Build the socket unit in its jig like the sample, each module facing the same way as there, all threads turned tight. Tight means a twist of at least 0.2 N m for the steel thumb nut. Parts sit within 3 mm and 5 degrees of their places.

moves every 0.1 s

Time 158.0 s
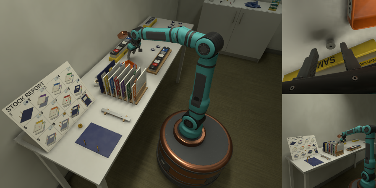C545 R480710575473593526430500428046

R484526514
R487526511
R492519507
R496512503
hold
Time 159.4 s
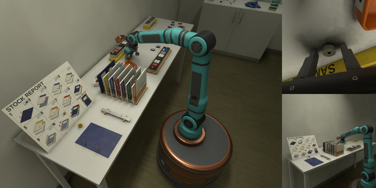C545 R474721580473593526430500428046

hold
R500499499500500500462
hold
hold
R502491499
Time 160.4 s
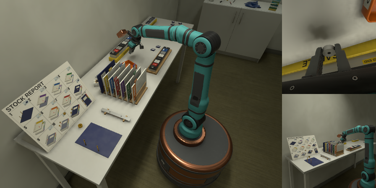C545 R483707582473593525444506418025

R551477516515462488500
R552488517518460487500
R553494518518459485500
R553497518518458483500
R553497518516458482500
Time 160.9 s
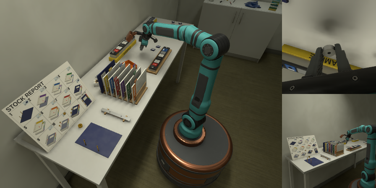C545 R502703589475591532495532405025

R554498518515458481500
R554498518513458480500
R554498518512458480500
R553498517507457480500
R551497517499457480500
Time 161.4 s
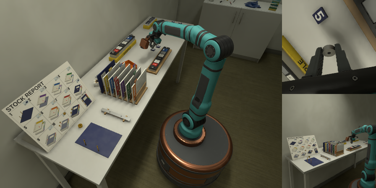C545 R524703596479592535558540429025

R549497516489458481500
R546498515480460483500
R544498514473462486500
R544498514468464489500
R545500514466468493500
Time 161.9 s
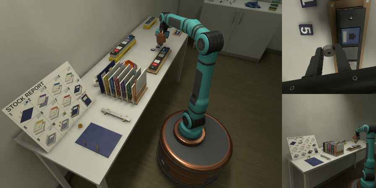C545 R545702603490599494596508473025

R547502515466474495500
R542505513472482497500
R531507509481489498500
R518507504
R509506500
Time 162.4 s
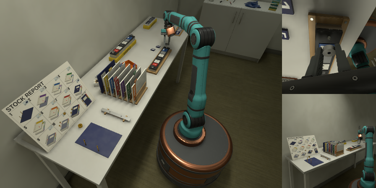C545 R558705607497593463600500493025

R504504499
hold
hold
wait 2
R500500500
R501502501
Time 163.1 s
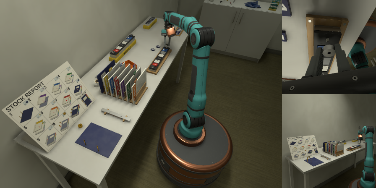C545 R559706607498593463600500493025

R501503502
R501504502
R501504501
R501504500
R501504499
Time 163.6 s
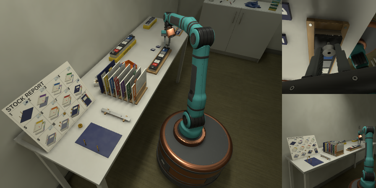C545 R559709608498593463600500493025

R501504499
R500505499
R500505499
hold
hold
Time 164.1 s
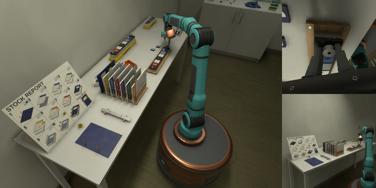C545 R559711608498593463600500493025

hold
R501499499500500500513
hold
R501499499
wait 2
R500499499504500500500
